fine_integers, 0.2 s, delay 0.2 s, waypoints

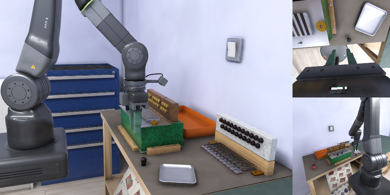R 375 -167 111, 0 0 -100, 1 -100 0, 33. Base. Camera 160 -893 387, 32 92 -23, 95 -32 1
37463,-16684,11112,31373,115,71,3345,0,0,0

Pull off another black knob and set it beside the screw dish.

36888,-5929,16112,31421,0,-8,3345,-1,-99,0
